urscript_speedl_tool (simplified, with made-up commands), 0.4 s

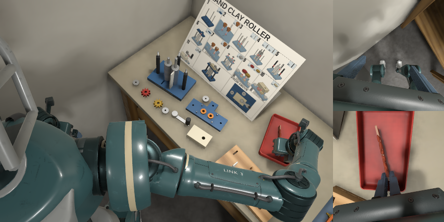R 438 957 316, 2 99 17, 98 1 -19, 7. L -349 959 378, 2 99 17, 99 1 -13, 110. Base. Camera 981, 3 89 45, 100 -3 0

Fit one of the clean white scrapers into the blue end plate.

right: speedl(in_tool([0.000, 0.000, -0.005, 0.00, 0.00, 0.00]), a=5)
right: rq_move(219)
left: speedl(in_tool([0.000, 0.000, 0.000, 0.00, 0.00, 0.00]), a=5)
left: rq_move(0)
set_base([0.000, 0.000, 0.000])
